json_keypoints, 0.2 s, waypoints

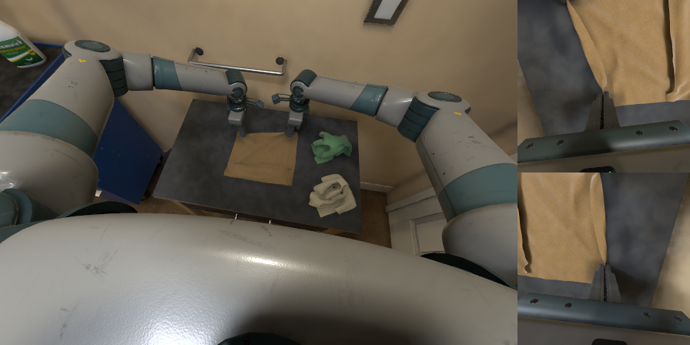R 636 -47 775, 0 4 -100, 100 -3 0, 2. L 606 156 774, 1 -3 -100, -100 3 -1, 3. Base. Camera 116 10 1471, 41 6 -91, 15 -99 0
{"right": {"points": [635.3, -51.1, 895.1, 624.5, -46.2, 775.2, 646.7, -47.0, 775.2]}, "left": {"points": [605.4, 159.8, 893.8, 594.9, 156.1, 773.8, 617.5, 155.3, 774.0]}, "base": [0.0, 0.0, 0.000]}

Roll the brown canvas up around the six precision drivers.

{"right": {"points": [633.6, -52.2, 892.1, 621.8, -47.5, 772.2, 644.9, -48.4, 772.1]}, "left": {"points": [604.1, 160.3, 890.8, 593.2, 156.7, 770.8, 615.7, 156.0, 770.9]}}
